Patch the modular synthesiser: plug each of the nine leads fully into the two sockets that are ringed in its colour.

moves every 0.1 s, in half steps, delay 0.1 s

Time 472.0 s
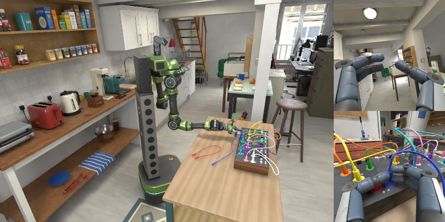C523 R638696581565509425425490434001t500492626i512511630m488511631e507695640 L550606838549449571587522456021t500520630i512482631m488482631e477694755

R496524500
R496528500
R496528500
R496530500
R496534500
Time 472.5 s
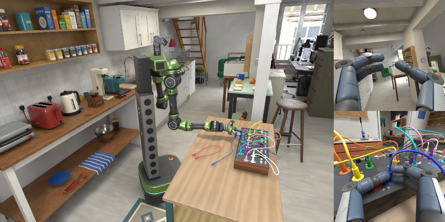C523 R638698581565508424425490434001t500492626i512511631m488511631e507695640 L550606838549449571587522456021t500520630i512482631m488482631e477694755

R496540500
R496544500
R500504494500500500500
hold
hold
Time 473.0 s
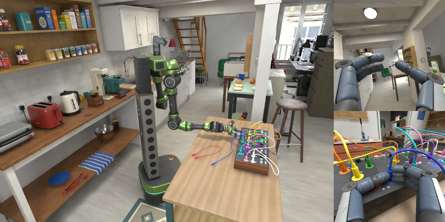C523 R638698581565507425425491434002t500492626i512511631m488511631e508695640 L549606839549449571587522456021t500520630i512482631m488482631e477694755

hold
R498504498
hold
R498502496
hold
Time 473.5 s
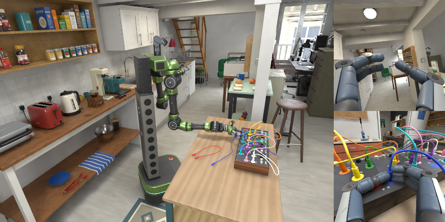C523 R638698581565507424425491434002t500492626i512511631m488511631e507695640 L550606838549449571587522456021t500520630i512482631m488482631e477694755

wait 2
Ri500483488
Rt500511492i500489492m500487492
Rt500498499i500500497m500499497
Rt500489503i500507500m500507500
Rt500488504i500508500m500508500
Rt500488504i500507501m500508501
Rt500496501i500503500m500503500
hold
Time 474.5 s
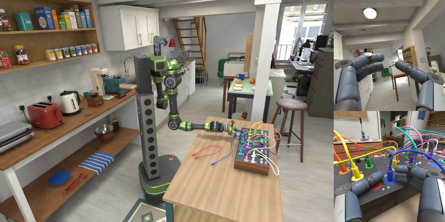C523 R638698581565507424425491434023t500479630i512519630m488519631e507695640 L550606838549449571587522456021t500520630i512482631m488482631e477694755

R494500502
R480500517t500501500
R463494537
R451472551498496498500
R449440557494494494500
R461410549488488490500
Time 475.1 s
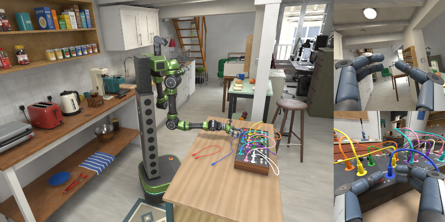C523 R633695587566507425426490434022t500480630i512519630m488519631e499695643 L550606838549449571587522456021t500520630i512482631m488482631e477694755

R475390541484484486500
R487378536480480483500
R493374534480478481500
R495372534478478481500
R497370534478478481500
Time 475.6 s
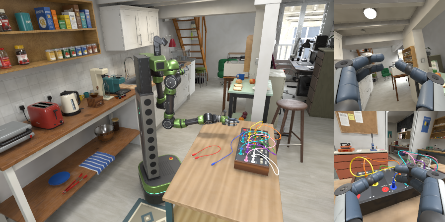C523 R629672596574492433433489427022t500480630i512519630m488519631e495694644 L550606838549449571587522456021t500520630i512482631m488482631e477694755

R497370536478478481500
R497370536480478481500
R497372536480478481500
R497370534481478479500
R497372534478478481500
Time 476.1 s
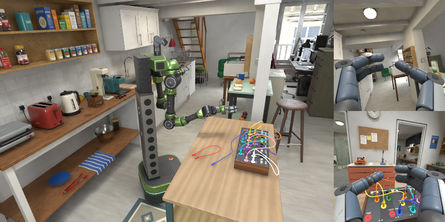C523 R629645605581473448443486419022t500480630i512519630m488519631e500695643 L550606838549449571587522456021t500520630i512482631m488482631e477694755

R497372534478480481500
R497372534478480481500
R497374532480480481500
R497382530482480484500
R497400526484482486500
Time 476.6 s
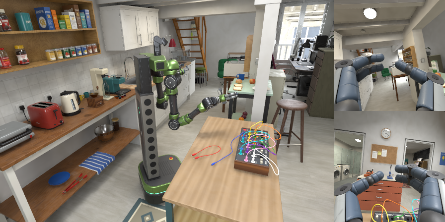C523 R629618613583457465453481414022t500480630i512519630m488519631e513695638 L550606838549449571587522456021t500520630i512482631m488482631e477694755

R498432516
R498466508494494494500
hold
hold
hold
